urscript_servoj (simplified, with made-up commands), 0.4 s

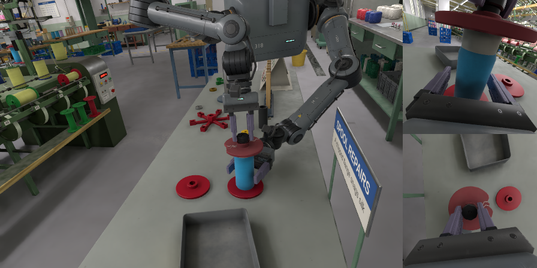R joints 118 50 -122 115 -69 -5 -15, 504 -286 186, 29 -7 -96, -22 -98 0, 35. L joints 59 -10 -122 62 38 -27 -104, 512 -293 62, 65 -75 -10, -75 -66 0, 85. Torso joints 374. Base. Camera 1118 -473 544, -88 10 -47, 18 98 -12
right: servoj([2.0581, 0.8700, -2.1292, 2.0115, -1.2064, -0.0862, -0.2645])
right: rq_move(160)
left: servoj([1.0301, -0.1749, -2.1378, 1.0750, 0.6718, -0.4697, -1.8184])
left: rq_move(24)
set_torso([0.374])
set_base([0.000, 0.000, 0.0000])

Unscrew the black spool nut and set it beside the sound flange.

right: servoj([2.0572, 0.8720, -2.1297, 2.0127, -1.2041, -0.0890, -0.2652])
right: rq_move(128)
left: servoj([1.0288, -0.1759, -2.1372, 1.0749, 0.6725, -0.4722, -1.8197])
left: rq_move(117)
set_base([0.000, 0.000, -0.0001])
